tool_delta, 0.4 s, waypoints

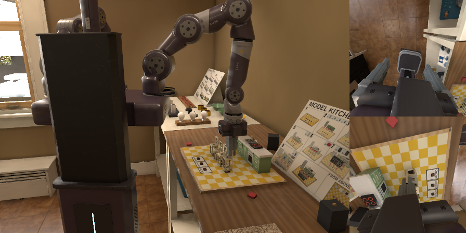R 208 398 873, 0 100 0, -99 0 -17, 3. L -311 330 1330, 0 100 0, 100 0 -8, 94. Base. Camera 493, -1 28 96, 100 2 0

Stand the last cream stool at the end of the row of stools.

R498501504500500500497 L500500500 B500500500
